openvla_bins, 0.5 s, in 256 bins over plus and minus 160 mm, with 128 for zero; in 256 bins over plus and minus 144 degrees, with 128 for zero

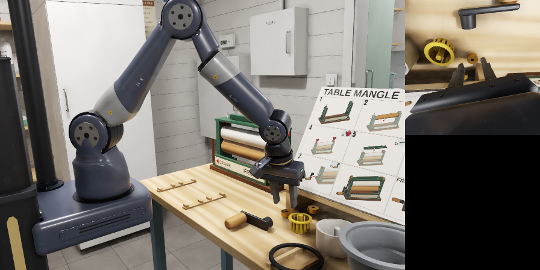R 224 178 906, 21 89 40, -78 -10 62, 40. Base. Camera 430, -5 -98 -21

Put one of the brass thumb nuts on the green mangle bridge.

134 153 139 128 128 128 92 128 128 128
